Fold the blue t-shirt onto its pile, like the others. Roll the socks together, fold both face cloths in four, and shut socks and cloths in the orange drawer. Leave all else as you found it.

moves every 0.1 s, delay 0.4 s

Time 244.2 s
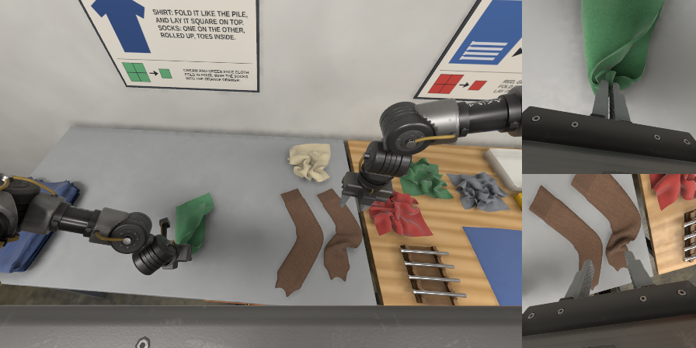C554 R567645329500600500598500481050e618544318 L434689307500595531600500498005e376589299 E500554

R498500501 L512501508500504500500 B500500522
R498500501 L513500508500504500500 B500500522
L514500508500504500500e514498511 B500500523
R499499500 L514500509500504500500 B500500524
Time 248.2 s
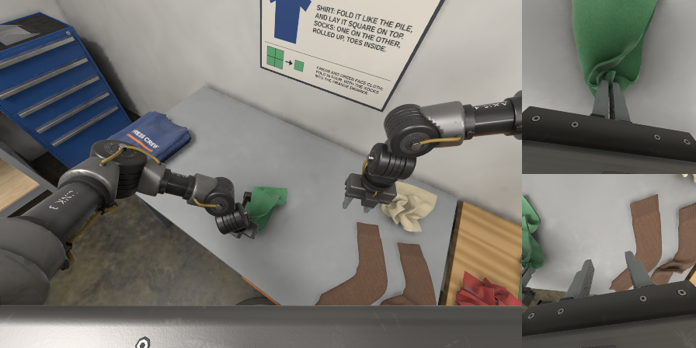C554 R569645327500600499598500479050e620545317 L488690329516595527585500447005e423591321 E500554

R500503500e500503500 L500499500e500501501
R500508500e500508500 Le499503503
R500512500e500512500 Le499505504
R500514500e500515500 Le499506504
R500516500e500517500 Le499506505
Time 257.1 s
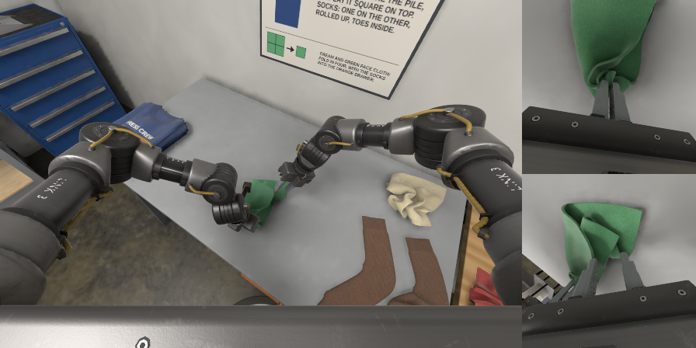C554 R517669357458591496589542516034e588573328 L489676329516595527585500447005e422583325 E500554

R499500493501517504503e514508492
R498501492501517504500e513509491
R498501492500517504500
R498501492500517505500
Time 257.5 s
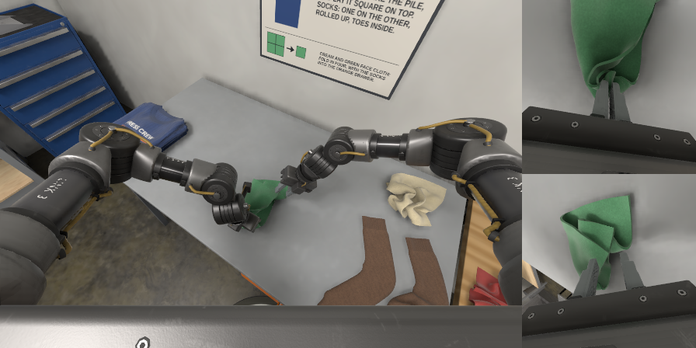C554 R517668353456589508589545492034e597576324 L489676329516595527585500447005e422583325 E500554

R498502492501517505500
R497502492501515504500
R497502493500513503500
R498503495500510502500
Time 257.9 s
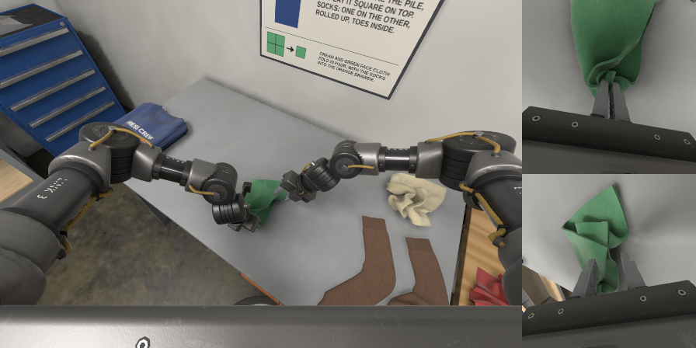C554 R516669350454586521581550470037e602581320 L489676329516595527585500447005e422583325 E500554

R498502497501507502500
R499501498500504501500
hold
hold
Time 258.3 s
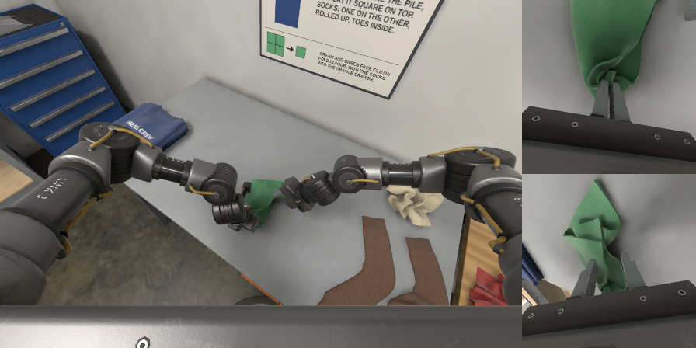C554 R516669347455584530571554455037e605587316 L489676329516595527585500447005e422583325 E500554

hold
R492501500501500500500
R486503500
R485503500500500501500
R487502502
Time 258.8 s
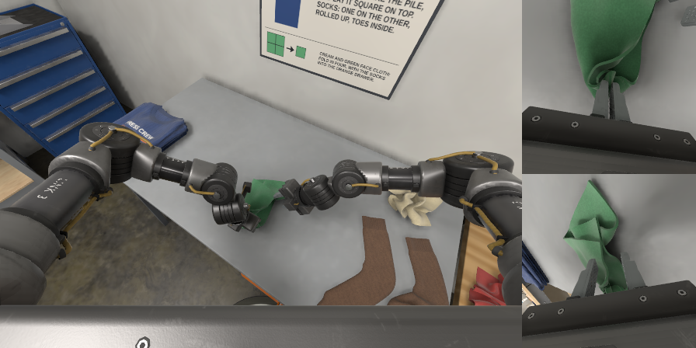C554 R515670346456583533567555450037e606589315 L489676329516595527585500447005e422583325 E500554

R490502504
R492502504
R492503504
R493503505
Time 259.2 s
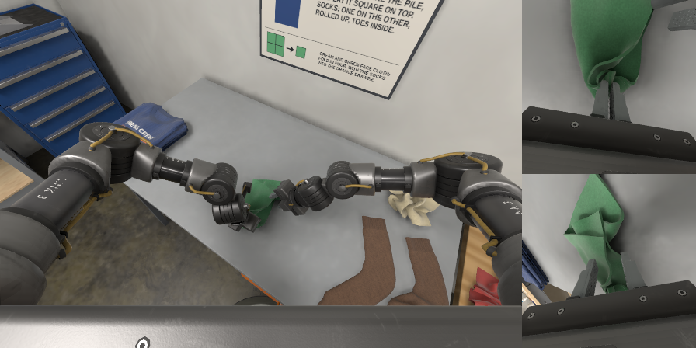C554 R511671346456583534566556450037e602591316 L489676329516595527585500447005e422583325 E500554

R494503506
R495503507
R496504508e492499504
R498504509
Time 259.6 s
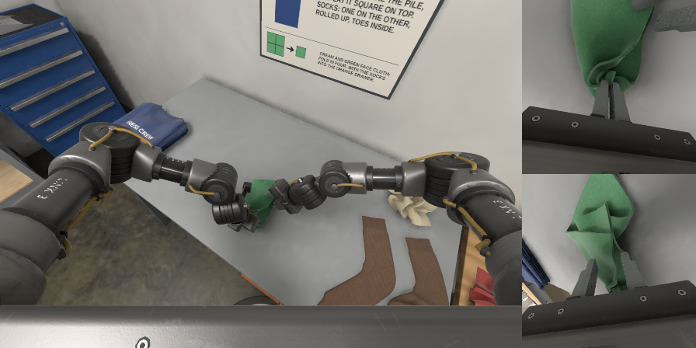C554 R507672348455583534566556450037e598592317 L489676329516595527585500447005e422583325 E500554

R499502506
hold
R500500500
R500500500
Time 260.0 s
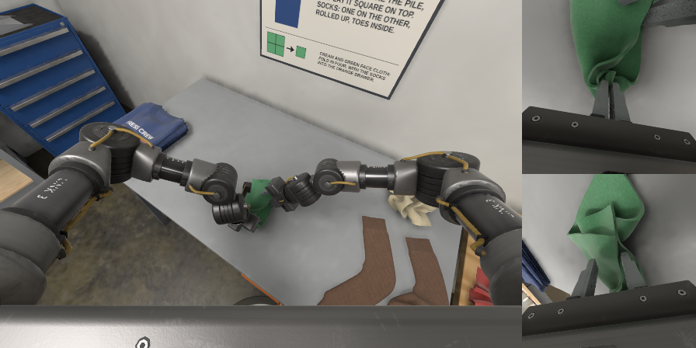C554 R504674351455583534566556450037e594592318 L489676329516595527585500447005e422583325 E500554

R500500500500500500494
R500501500
R501502499500500500487
R501503499
R502503499500500500493
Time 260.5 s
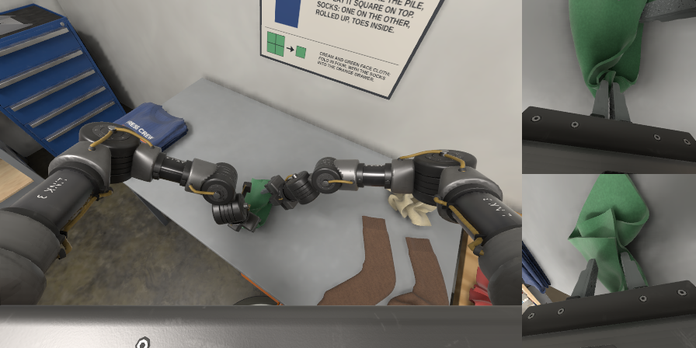C554 R504674353455583534566556450037e594592319 L489676329516595527585500447005e422583325 E500554

R502503498
R502502498500500500493
R502502498
R502502499501500500492
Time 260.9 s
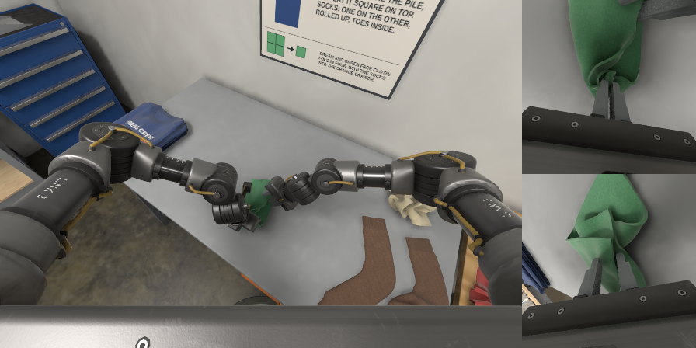C554 R504675352455583534566556450024e594592318 L489676329516595527585500447005e422582325 E500554

R502502499501500500492
R502501498500500500493
R501501498499500500493
R500501500500500500493
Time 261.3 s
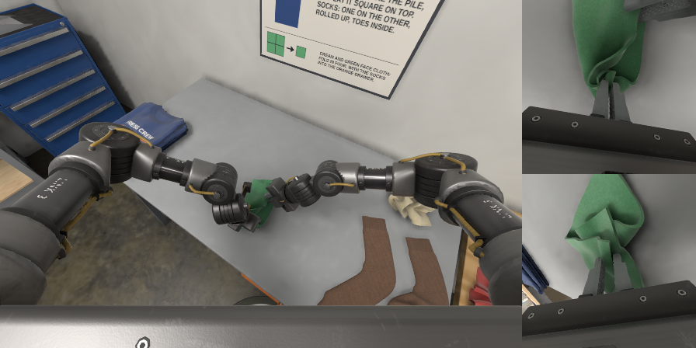C554 R505676352455583534566556450013e595593317 L489676329516595527585500447005e422583325 E500554

R500500500
hold
R500500500
hold
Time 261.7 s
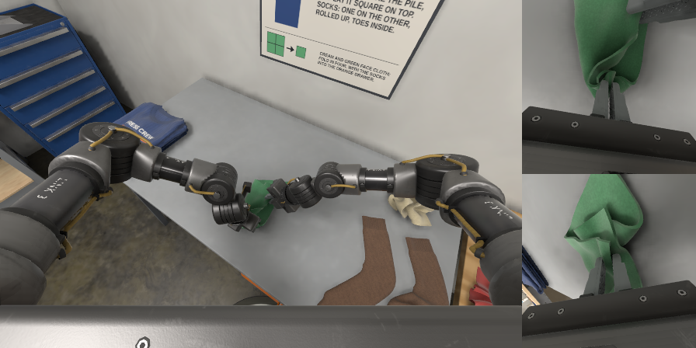C554 R506677351455582534566557450013e595593317 L489676329516595527585500447005e422583325 E500554

hold
R502490499499502498500 L491492501500503502500
R503481499498503497500 L483484503499506504500
R503477499497504497500 L480481505498507504500
R502477498497504497500 L481480505498507504500
R502477499498504497500 L482479506499508505500
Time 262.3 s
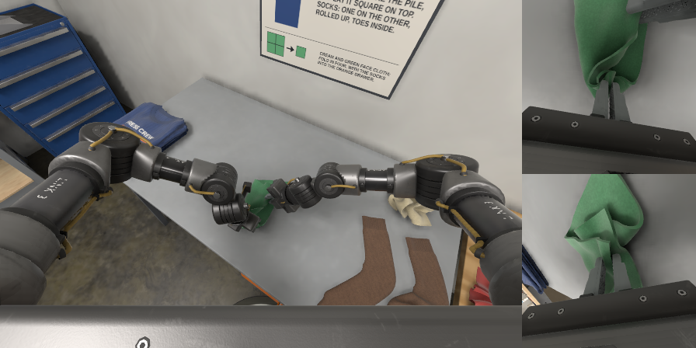C554 R506677351455582534566557451013e595593317 L489676329516595527585500447005e422583325 E500554

R502477500498504497500e495481511 L483480507499508505500
R502477501497506498500 L483479509499511505500
R503477502497508497500 L483478509499514506500
R503476503497509497500 L483476510499515506500
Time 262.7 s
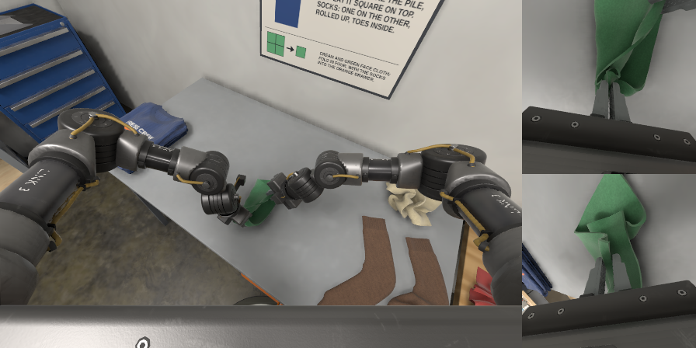C554 R507667350460585534565552445013e595588320 L481668331514596523579503439005e417574326 E500554

R504476503497510497500 L484476511500516506500
R504475504497510496500 L484475512500516506500
R505475505498510496500 L484475512499516507500
R506476504498510496500 L483475511499516507500
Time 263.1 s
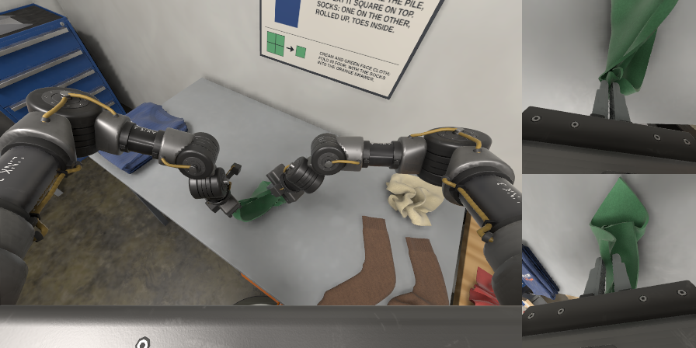C554 R508657350466588533562548438013e592580324 L474658334511597521568508427005e411564328 E500554

R507477504497510496500e485470510 L483476511500515507500
R508476504497510496500e484462510 L483476510500515508500
R509476504497510495500e484460509 L482477509499515509500
R509477504497511495500e486460508 L483477509499516509500
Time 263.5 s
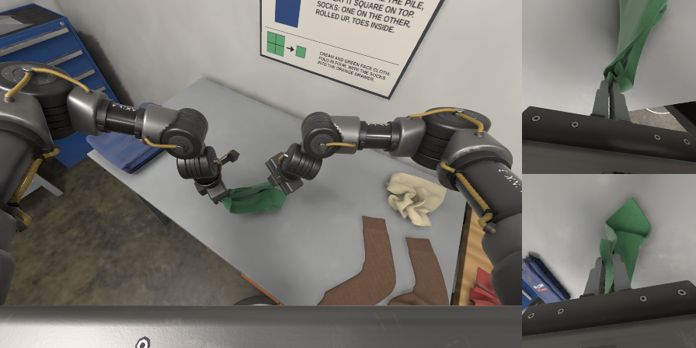C554 R508646352473590534554543428013e587572328 L469647340509598519548512413005e407553328 E500554

R510477504497512496500e487461505 L483477509500517509500
R511477503497511496500e488462503 L484478508500517508500
R511477503497511495500e487461501 L483478508500517509500
R511477503497512495500e488461499 L483478508500516509500
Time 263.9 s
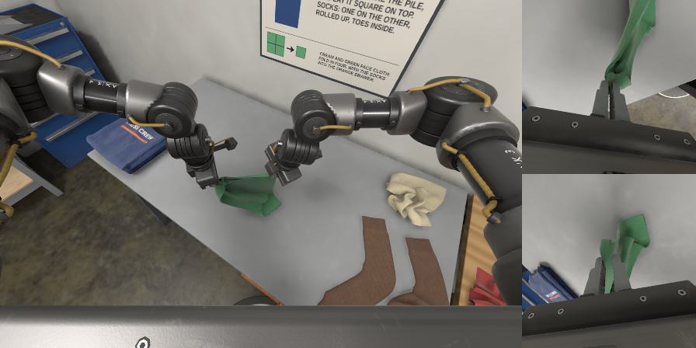C554 R508638352479592533546539420013e581559332 L465637344508598518528515405005e404543327 E500554

R502475501497511498500e486464498 L493476508501517506500e501477496
R502476501496510498500e487466496 L494476508501518505500e501477496
R501476501496510498500e487466495 L495476508500518505500
R501476501496510498500e487466493 L496477507500518505500
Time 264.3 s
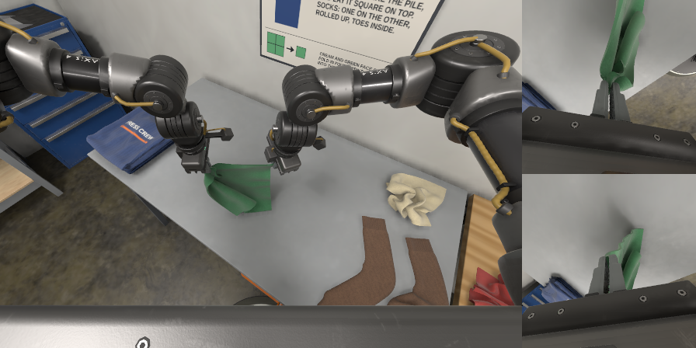C554 R509628353487594531534534412004e575543334 L460627348504598517501517401005e402534325 E500554

R500477501497510499495e488471493 L497478506501517505500
R500486500498506499500e493482495 L498487504501511503500
hold
L500500501
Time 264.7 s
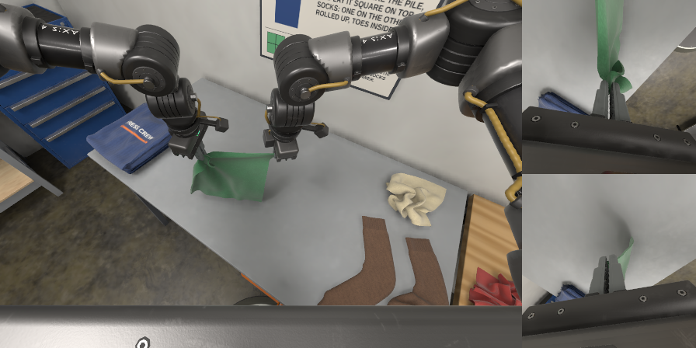C554 R510617354494596528521529407003e570528332 L457616351502599517474517405005e402524323 E500554

hold
hold
hold
hold
